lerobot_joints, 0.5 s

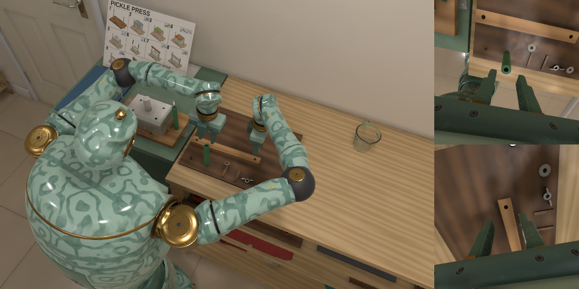R joints 117 44 -105 94 -111 103 96, 537 -239 110, -1 0 -100, -98 -18 1, 42. L joints 117 -4 -87 82 -113 116 57, 428 -94 180, 0 1 -100, 14 -99 -1, 34. Torso joints 260. Base. Camera -176 -486 1123, 51 30 -81, 53 -85 2
{"right_j1.pos": 116.6, "right_j2.pos": 43.5, "right_j3.pos": -104.9, "right_j4.pos": 94.1, "right_j5.pos": -111.1, "right_j6.pos": 103.2, "right_j7.pos": 96.1, "right_grip.pos": 38, "left_j1.pos": 116.6, "left_j2.pos": -4.3, "left_j3.pos": -87.3, "left_j4.pos": 81.9, "left_j5.pos": -113.3, "left_j6.pos": 115.7, "left_j7.pos": 56.7, "left_grip.pos": 31, "t1.pos": 259.9, "forward.pos": 0.0, "left.pos": 0.0, "turn_left.pos": 0.0}

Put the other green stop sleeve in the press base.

{"right_j1.pos": 116.6, "right_j2.pos": 43.5, "right_j3.pos": -104.9, "right_j4.pos": 94.1, "right_j5.pos": -111.1, "right_j6.pos": 103.2, "right_j7.pos": 96.1, "right_grip.pos": 38, "left_j1.pos": 110.3, "left_j2.pos": -3.8, "left_j3.pos": -90.1, "left_j4.pos": 85.5, "left_j5.pos": -116.4, "left_j6.pos": 110.5, "left_j7.pos": 61.6, "left_grip.pos": 31, "t1.pos": 259.8, "forward.pos": 0.0, "left.pos": 0.0, "turn_left.pos": 0.0}
